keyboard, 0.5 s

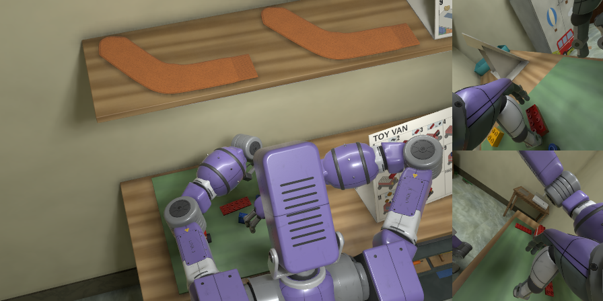R 120 1468 815, 0 100 0, -98 0 -20, 75, tips 15 2 124, 24 91 125, 6 92 125, -10 40 66. L 164 1526 973, 0 100 -1, -100 0 3, 74, tips 15 -3 124, 24 -91 125, 6 -91 125, -10 -40 66. Base. Camera 2361, 0 81 59, 100 0 0

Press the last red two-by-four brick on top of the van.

L> f25 x18 thumb 0 -10 0 index 0 11 0 middle 0 11 0
